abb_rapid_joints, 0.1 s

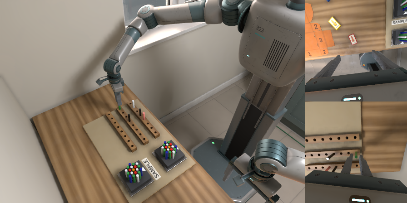R joints 66 58 -90 81 80 -68 37, 596 -487 103, -1 0 -100, -21 -98 0, 26. L joints 76 55 -83 117 -99 90 -119, 529 293 272, 0 0 -100, 0 -100 0, 128. Torso joints 944. Base. Camera 944 355 1049, -39 -56 -73, -82 58 -1
T_ROB_R: MoveAbsJ [65.7,58.4,-89.9,81.5,79.9,-68.2,37.0], vmax, fine, tool0;
T_ROB_R: g_MoveTo 25.7;
T_ROB_L: MoveAbsJ [76.2,55.3,-82.8,116.9,-98.9,89.7,-118.9], vmax, fine, tool0;
T_ROB_L: g_MoveTo 128.0;
Set_torso [944.3];
Set_base [0.0,0.0,0.0];

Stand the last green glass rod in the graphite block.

T_ROB_R: MoveAbsJ [65.7,58.3,-89.9,81.3,80.0,-68.3,36.9], vmax, fine, tool0;
T_ROB_R: g_MoveTo 0.0;
Set_base [-0.1,0.0,0.0];
